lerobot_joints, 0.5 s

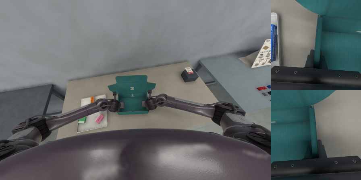R joints 35 41 -79 99 -33 -57 110, 430 -119 57, 40 -1 -91, 0 -100 1, 9. L joints 29 41 -73 100 -28 -57 102, 430 122 56, 41 -1 -91, 0 -100 1, 9. Torso joints 935. Base. Camera 124 -4 791, 52 -3 -85, -5 -100 0
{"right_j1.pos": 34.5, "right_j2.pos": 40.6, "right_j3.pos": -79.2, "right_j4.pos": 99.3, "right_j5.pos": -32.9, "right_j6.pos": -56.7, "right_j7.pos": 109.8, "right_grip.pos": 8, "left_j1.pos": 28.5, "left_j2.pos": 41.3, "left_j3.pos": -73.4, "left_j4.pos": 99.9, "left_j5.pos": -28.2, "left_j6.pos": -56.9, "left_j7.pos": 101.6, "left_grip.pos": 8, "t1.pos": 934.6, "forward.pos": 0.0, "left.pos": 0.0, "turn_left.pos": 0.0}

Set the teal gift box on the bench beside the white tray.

{"right_j1.pos": 34.5, "right_j2.pos": 39.1, "right_j3.pos": -82.6, "right_j4.pos": 94.8, "right_j5.pos": -26.4, "right_j6.pos": -54.3, "right_j7.pos": 106.2, "right_grip.pos": 7, "left_j1.pos": 28.8, "left_j2.pos": 39.8, "left_j3.pos": -76.5, "left_j4.pos": 95.6, "left_j5.pos": -22.9, "left_j6.pos": -54.8, "left_j7.pos": 98.7, "left_grip.pos": 6, "t1.pos": 934.7, "forward.pos": 0.0, "left.pos": -0.2, "turn_left.pos": 0.0}
